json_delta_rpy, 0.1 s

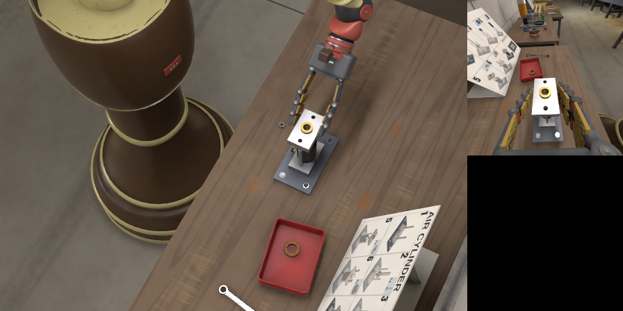R 592 62 179, 18 -78 -60, -98 -22 -1, 55. Camera 1104 -602 1767, -34 28 -90, 75 66 -8

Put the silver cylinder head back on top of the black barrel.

{"arm": {"position": {"x": 0.1, "y": 0.0, "z": -2.4}, "grip": 0.34}}
